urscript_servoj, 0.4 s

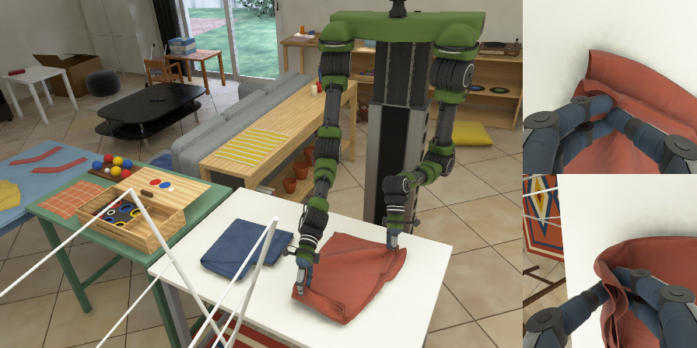R joints -17 39 44 -24 -16 -154, 821 -22 849, 46 8 -88, -87 -15 -47, 0, tips 0 -5 145, 12 10 148, -12 11 148. L joints -14 -8 115 -22 -73 -146, 464 167 826, 0 0 -100, 94 34 0, 0, tips 0 6 143, 12 -7 145, -12 -3 144. Torso joints 623. Base. Camera 1599 426 1852, -69 -50 -52, -53 84 -9
servoj([-0.2902, 0.6774, 0.7652, -0.4239, -0.2841, -2.6875]) # right
rq_move(255) # right
set_thumb([0.000, -0.005, 0.145]) # right
set_index([0.012, 0.010, 0.148]) # right
set_middle([-0.012, 0.011, 0.148]) # right
servoj([-0.2415, -0.1388, 2.0005, -0.3803, -1.2734, -2.5476]) # left
rq_move(255) # left
set_thumb([0.000, 0.006, 0.143]) # left
set_index([0.012, -0.007, 0.145]) # left
set_middle([-0.012, -0.003, 0.144]) # left
set_torso([0.623])
set_base([0.000, 0.000, 0.0000])

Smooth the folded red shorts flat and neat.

set_thumb([0.000, 0.026, 0.125]) # right
set_index([0.012, -0.017, 0.133]) # right
set_middle([-0.012, -0.015, 0.134]) # right
servoj([-0.2397, -0.1199, 2.0298, -0.3743, -1.3177, -2.5678]) # left
rq_move(254) # left
set_thumb([0.000, -0.008, 0.136]) # left
set_index([0.012, 0.005, 0.140]) # left
set_middle([-0.012, 0.006, 0.140]) # left
